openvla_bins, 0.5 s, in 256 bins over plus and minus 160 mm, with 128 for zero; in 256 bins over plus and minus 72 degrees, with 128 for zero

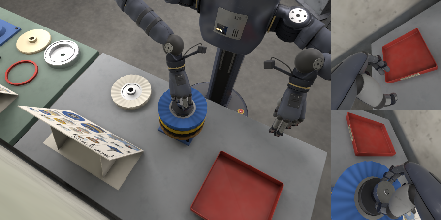R 71 -38 936, 2 51 86, 25 83 -49, 43, tips 15 18 124, 25 74 125, 7 76 125, -10 42 57, -22 41 52. L 370 42 807, 2 51 86, 31 -82 48, 50, tips 15 -15 124, 24 -79 125, 7 -80 125, -10 -40 66, -21 -39 59. Base. Camera 994, -3 -51 -86

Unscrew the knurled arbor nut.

128 128 128 126 94 70 73 128 128 128 128 128 128 128 128 128 128 128 128 128 128 128 128 128 128 128 128 128 132 128 128 128 128 128 128 128 128 128 128 128 128 128 128 128 128 128 128
